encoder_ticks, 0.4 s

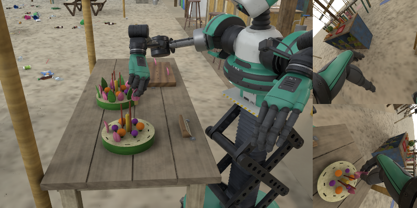R joints 75 40 -54 104 82 -85 -38, 499 -92 203, 26 -18 -95, 3 98 -18, 2, tips 15 37 124, 24 55 126, 6 54 125, -10 41 59, -21 40 53. L joints 83 113 -52 136 86 -79 47, 349 401 281, -1 0 -100, -94 -34 0, 96, tips 15 12 123, 21 -106 124, 4 -106 125, -13 -107 122, -28 -104 102. Torso joints 258. Base. Camera 792 767 612, -36 -82 -45, -92 40 0
2906,2507,1435,3234,2987,1078,1620,2,15,37,124,24,55,126,6,54,125,-10,41,59,-21,40,53,2991,3338,1462,3596,3026,1155,2581,96,15,12,123,21,-106,124,4,-106,125,-13,-107,122,-28,-104,102,258,0,0,2048

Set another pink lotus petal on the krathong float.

2830,2459,1385,3176,2958,1147,1465,0,16,44,123,23,51,125,6,52,124,-10,41,60,-21,40,53,2991,3338,1462,3596,3027,1155,2581,96,15,12,123,21,-106,124,4,-106,125,-13,-107,122,-28,-104,102,258,0,0,2048
